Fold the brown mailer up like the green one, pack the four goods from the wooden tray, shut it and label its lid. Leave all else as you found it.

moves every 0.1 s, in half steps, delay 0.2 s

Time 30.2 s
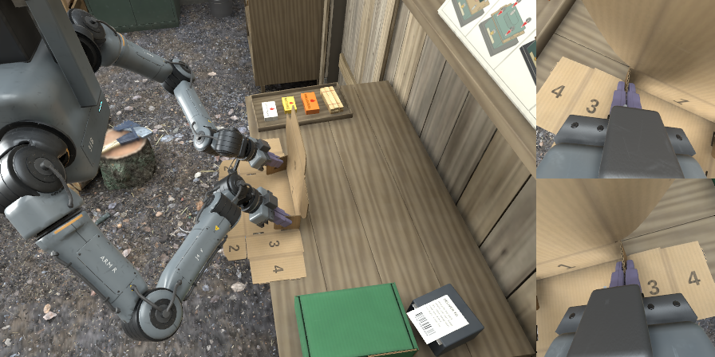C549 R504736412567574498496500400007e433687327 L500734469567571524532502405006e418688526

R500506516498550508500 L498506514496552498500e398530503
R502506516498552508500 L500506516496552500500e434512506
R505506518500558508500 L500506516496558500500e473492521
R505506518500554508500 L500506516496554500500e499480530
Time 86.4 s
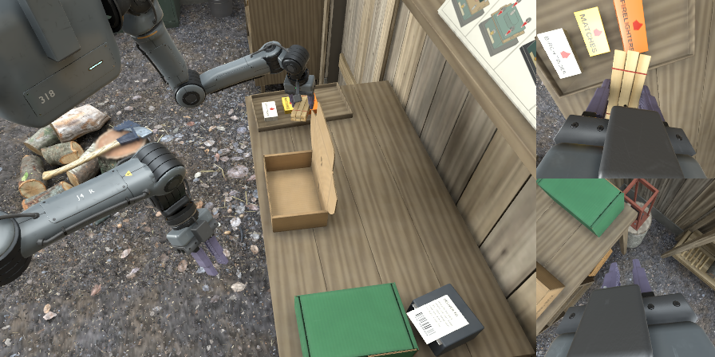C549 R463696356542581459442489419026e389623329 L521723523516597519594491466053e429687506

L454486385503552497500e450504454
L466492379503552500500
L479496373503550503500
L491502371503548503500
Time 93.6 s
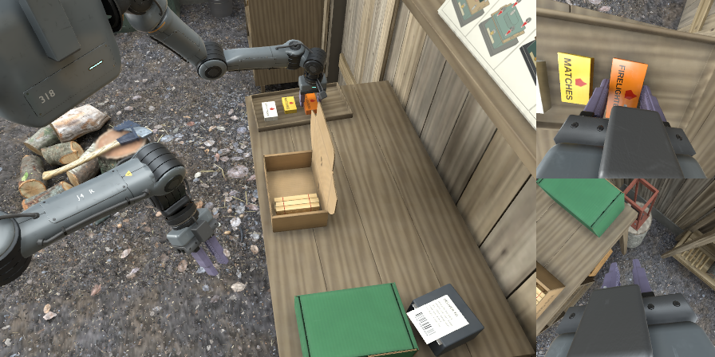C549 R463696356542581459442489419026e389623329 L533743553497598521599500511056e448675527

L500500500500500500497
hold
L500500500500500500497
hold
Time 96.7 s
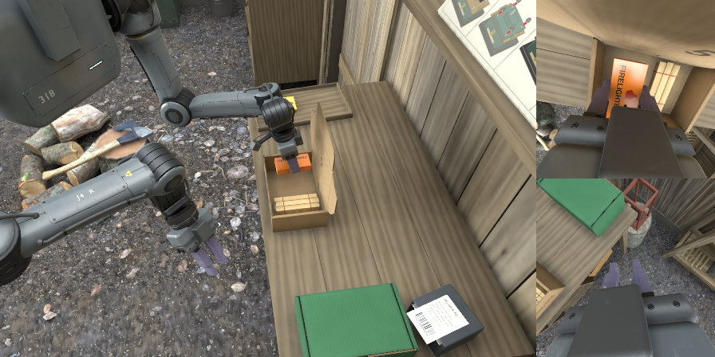C549 R463696356542581459442489419026e389623329 L511725454521598502509501400051e428687486

hold
L501528499
L500558497
L499570501500502500500
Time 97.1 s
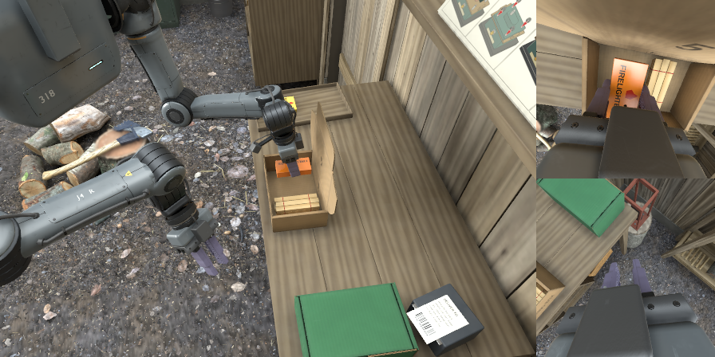C549 R463696356542581459442489419026e389623329 L511725454521598502509500400051e428687486

L499570501
L499558501
L500540503499500501515
L500522500
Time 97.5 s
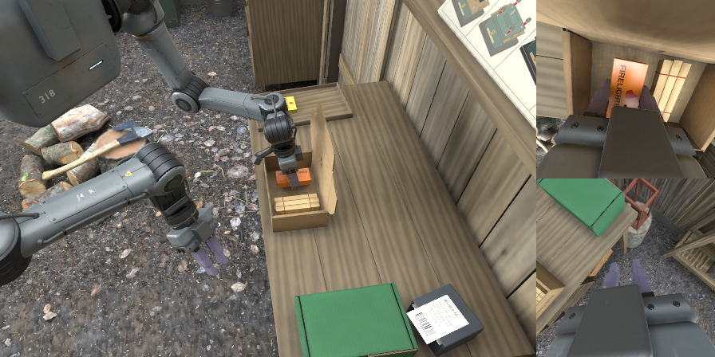C549 R463696356542581459442489419026e389623329 L511739453521598502508501400051e435686502

hold
L500500500
L499496501
L500480500
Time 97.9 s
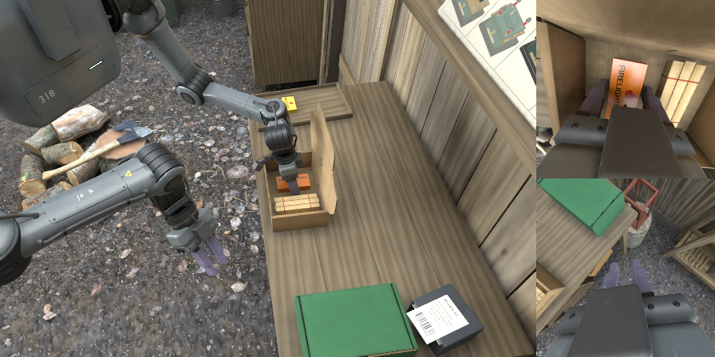C549 R463696356542581459442489419026e389623329 L511744453520598502508500400066e437684507

L501458499
L502426496
L497402503500496497504
L479402536497472494500
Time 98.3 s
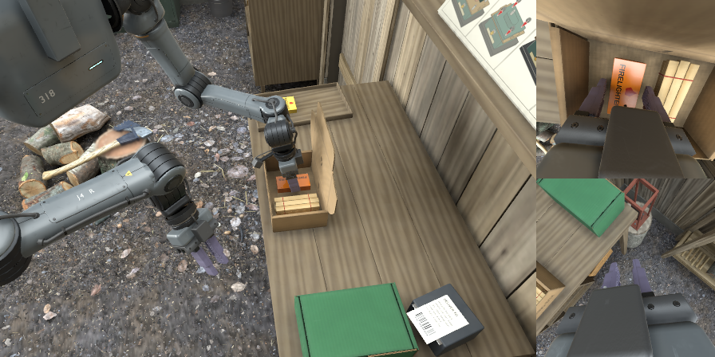C549 R463696356542581459442489419026e389623329 L511739453520598502508500400066e435686503

L461414576496448490500
L456434603496436490500
L462452613496432493500e436506515
L469472620496432496500e451506526
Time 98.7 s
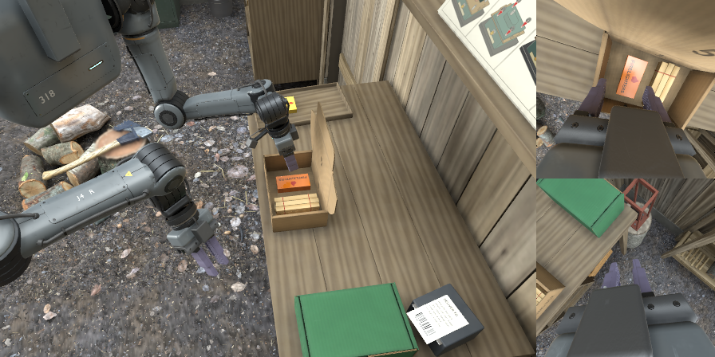C549 R463696356542581459442489419026e389623329 L507719461524597503527497404070e419688485

L474490626496434498500e465504524
L480508629496434501500e481502523
L484522631498436504500e493502525
L488530630500440506500
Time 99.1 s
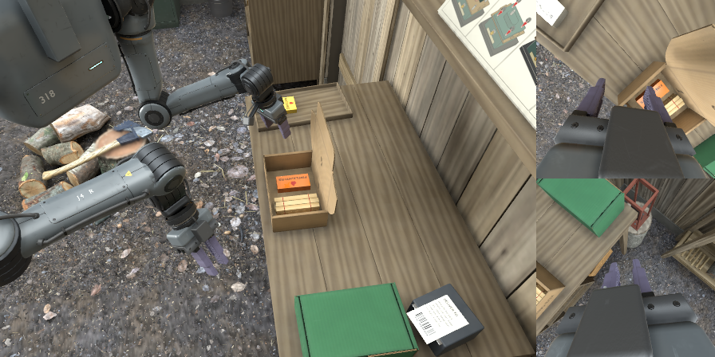C549 R463696356542581459442489419026e389623329 L500712487523596512570492429070e408689488

L491534627498440507500
L490532623498442507500
L490528614500444508500
L490516596501450507500
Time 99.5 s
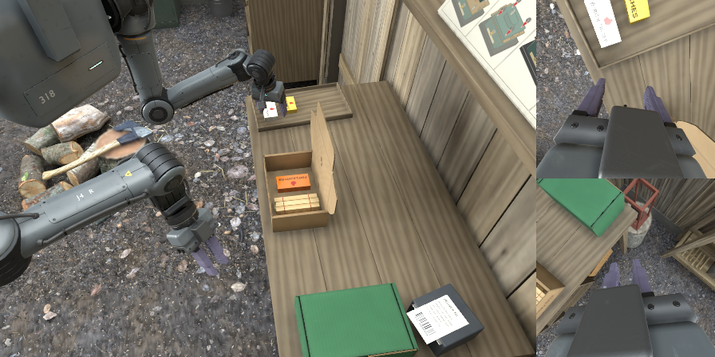C549 R463696356542581459442489419026e389623329 L497719515512598519595495469070e408689493

L491504576501458504500
L492500542503476503500
L498500513501492501500
hold
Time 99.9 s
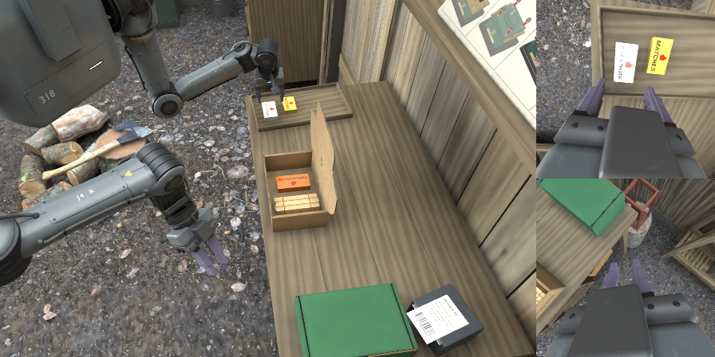C549 R463696356542581459442489419026e389623329 L494722537499598520600499507070e413689500

hold
hold
hold
L499528514500500500497
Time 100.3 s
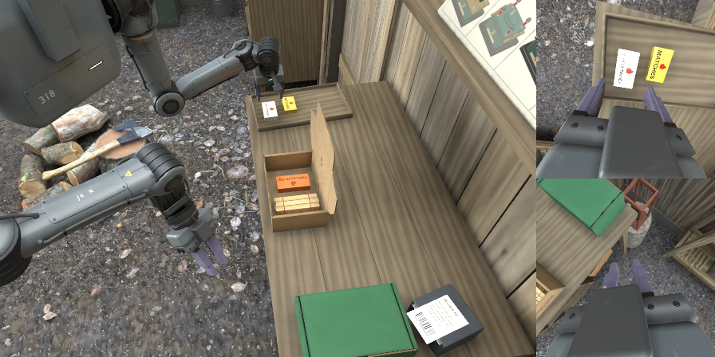C549 R463696356542581459442489419026e389623329 L494722538498598521599500510070e414689501

L499556528
L496566528
L498564515
L498562504500502500497
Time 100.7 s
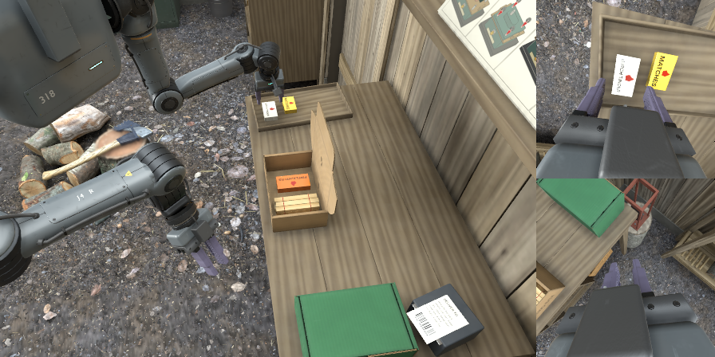C549 R463696356542581459442489419026e389623329 L494730542497598521599500511070e412689505

L500556503
L501534501500500500497
L500510500
L500500497500500497497
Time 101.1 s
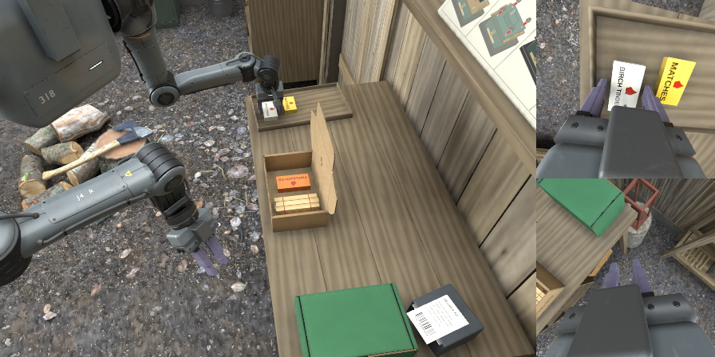C549 R463696356542581459442489419026e389623329 L493743544497598521600501510061e409688512

hold
L499500501500500500497
hold
L500498500500500500497
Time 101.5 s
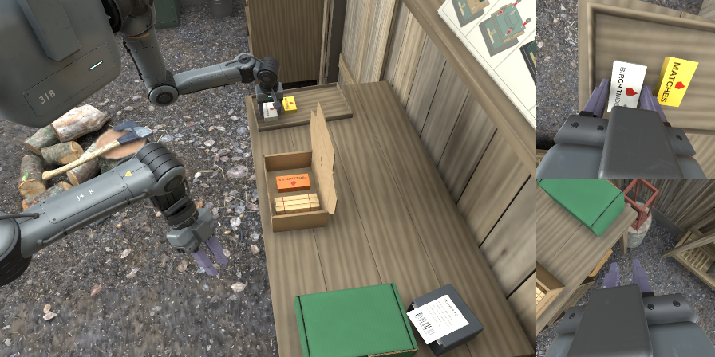C549 R463696356542581459442489419026e389623329 L493743543498598521599500510055e408688513

hold
L500500500500500500497
hold
L500500500500500500497
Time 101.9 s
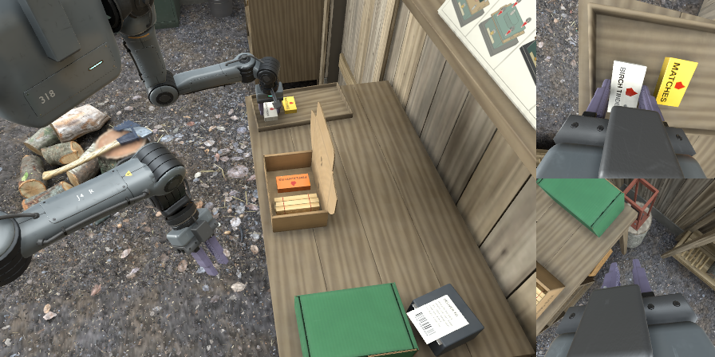C549 R463696356542581459442489419026e389623329 L493743543498598521599500510050e408688513

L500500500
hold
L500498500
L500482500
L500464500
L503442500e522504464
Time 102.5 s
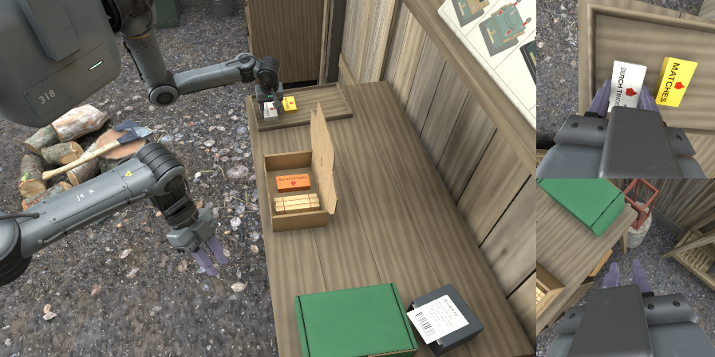C549 R463696356542581459442489419026e389623329 L493743543498598521599500510049e408688512

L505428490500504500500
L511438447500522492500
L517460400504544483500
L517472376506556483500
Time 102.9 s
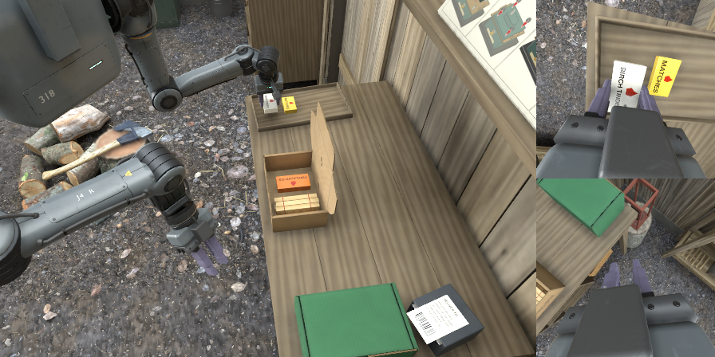C549 R463696356542581459442489419026e389623329 L494731543499598521600499509049e412689506

L521472375506556486500
L526474374506558489500
L526480371507558493500e511500509
L525486369507558499500e533502497
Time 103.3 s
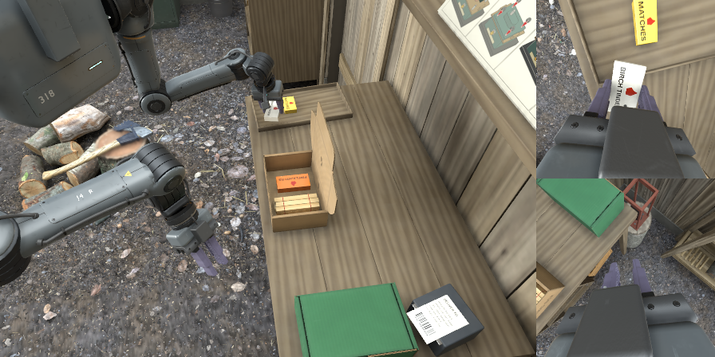C549 R463696356542581459442489419026e389623329 L498723519518596522595488472049e404689504

L526490368507558502500e543504485
L525496369507556507500e551502475
L522502369505552509500e556502463
L522506372505550509500e557498453
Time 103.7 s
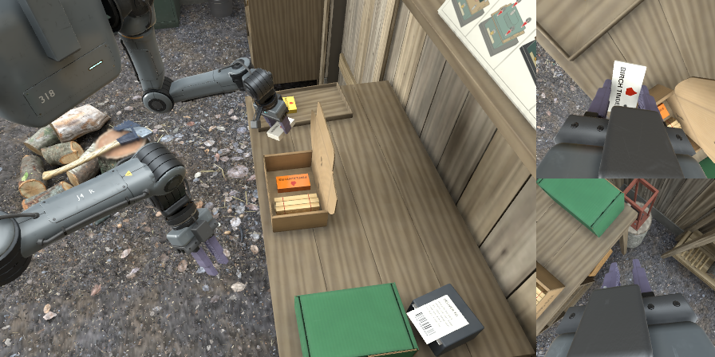C549 R463696356542581459442489419026e389623329 L504720490529594517574489433049e409689505

L520510376504548510500
L518512383501544510500
L516512390500538508500
L516512404501534507500
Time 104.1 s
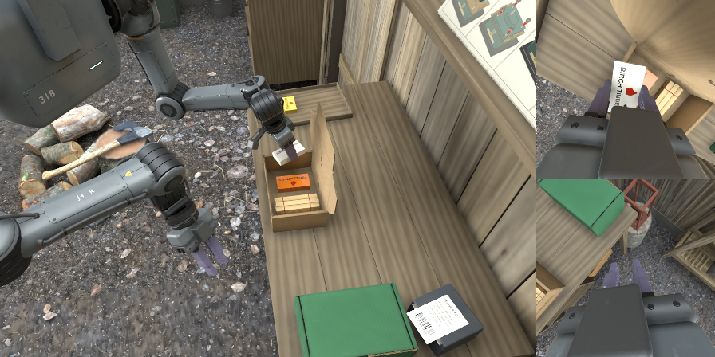C549 R463696356542581459442489419026e389623329 L508721463527596510544497410049e422688496

L514512414501530507500
L511510425500526508500
L509508435498522507500
L506506462
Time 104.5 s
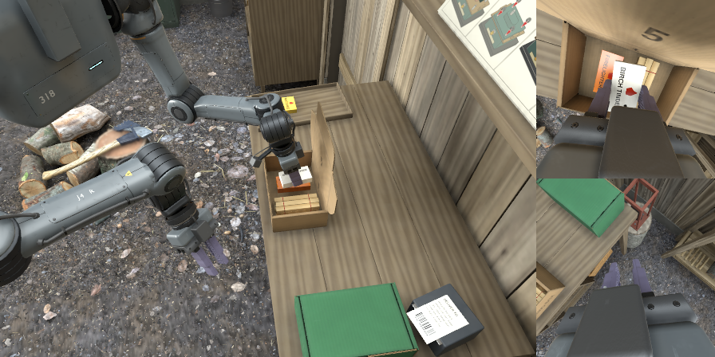C549 R463696356542581459442489419026e389623329 L512724441523597505518500402049e433686488

L502502490500504500500
hold
hold
L500532500
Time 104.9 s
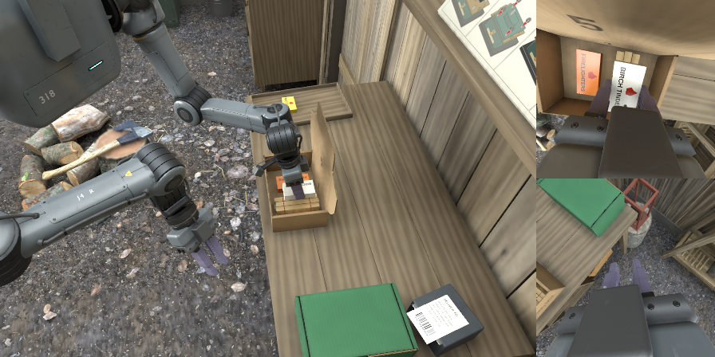C549 R463696356542581459442489419026e389623329 L513725432521598502508501400049e438683484

L499564501499498501500
L500564506
L500548503500500500515e528492534
L500526500
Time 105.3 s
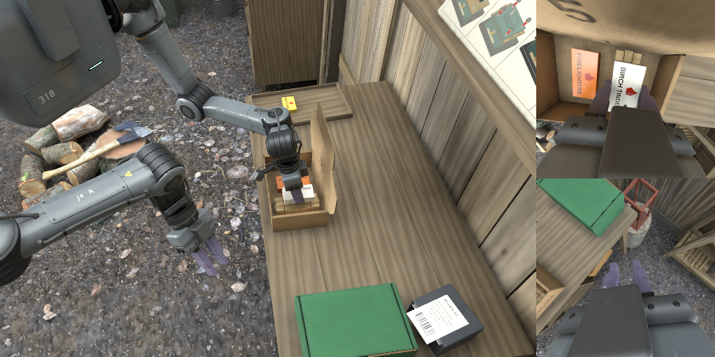C549 R463696356542581459442489419026e389623329 L513732432520598502508500400049e441683489

hold
hold
hold
hold
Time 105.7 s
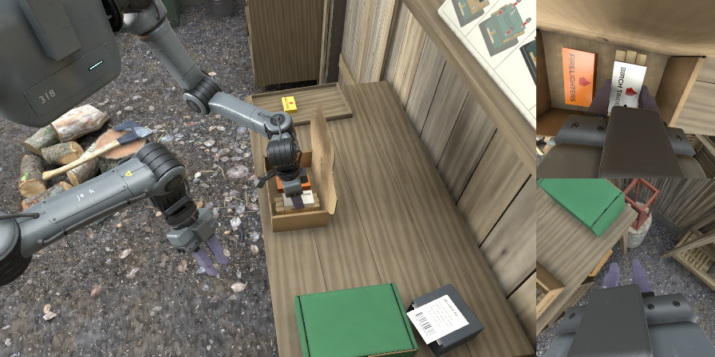C549 R463696356542581459442489419026e389623329 L513738432521598502508500400056e445682493

L500496500
L499480499
L499462499
L501450499
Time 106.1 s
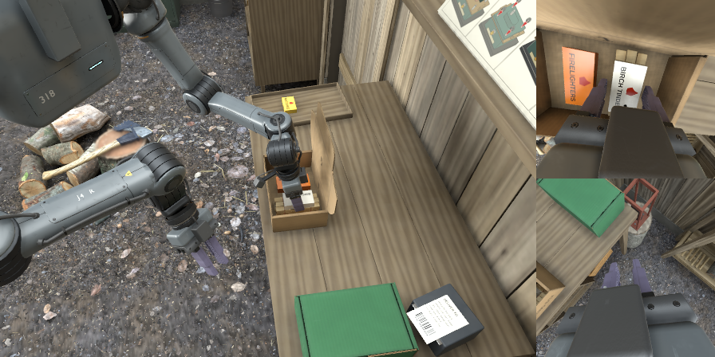C549 R463696356542581459442489419026e389623329 L513737433520598502508500400064e444682493

L500446508499496499503
L493448558497480497500
L486456615497464497500
L482464644496454498500e418518499
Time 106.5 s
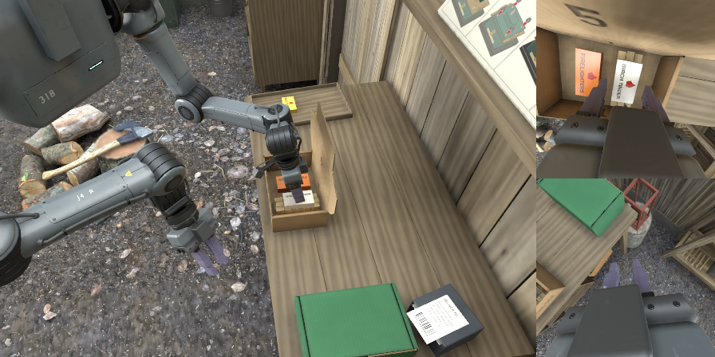C549 R463696356542581459442489419026e389623329 L513726434521598501511499401064e439684486

L486470648494450497500e431512498
L490476647497448497500
L493484650499444499500
L497494649499442499500
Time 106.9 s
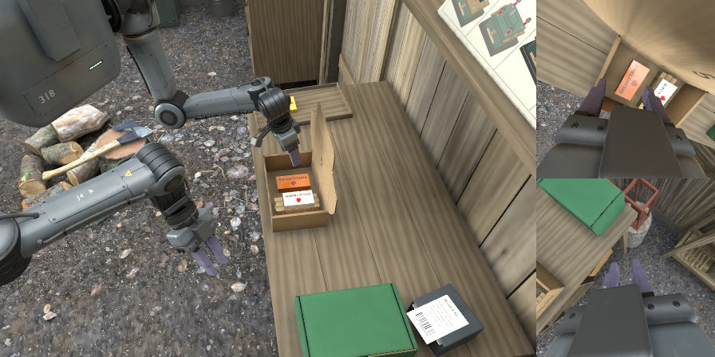C549 R463696356542581459442489419026e389623329 L509719465522597505544494410067e422687485

L503502646499440499500e497504527
L507508645499438501500
L510512642500436503500
L513514639500436503500
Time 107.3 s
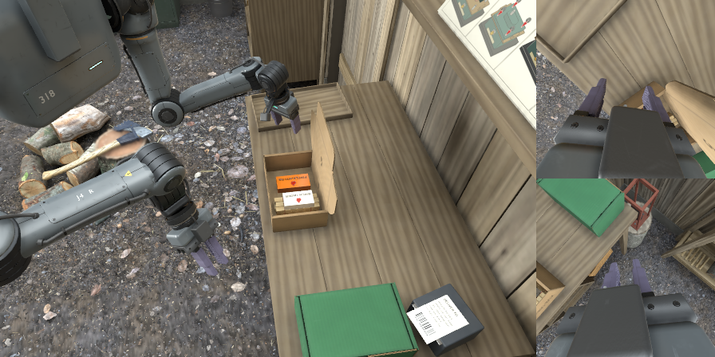C549 R463696356542581459442489419026e389623329 L509718497518598512578493438067e417688489

L515516635501438504500
L514514625503444506500
L514510614504450504500
L512506597504456504500e539488549
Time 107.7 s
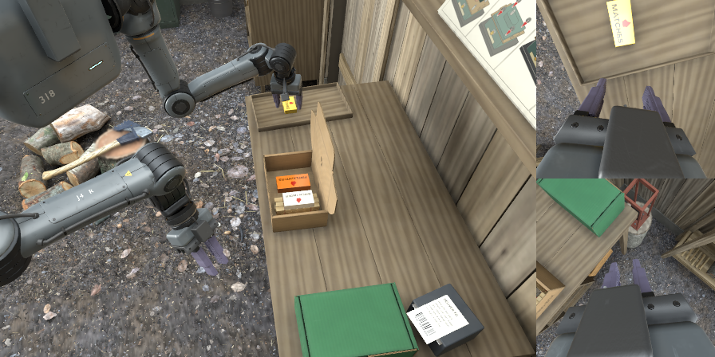C549 R463696356542581459442489419026e389623329 L511721527507598518598496480067e423688499

L508502577501466504500e535488538
L504500543501480501500e517492522
Le504496510
hold
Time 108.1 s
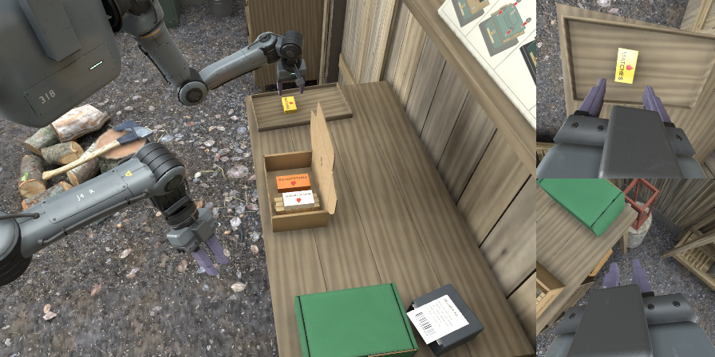C549 R463696356542581459442489419026e389623329 L513722546498598520600500510067e432686510

hold
L498528518500500500497
L496556534
L494566529
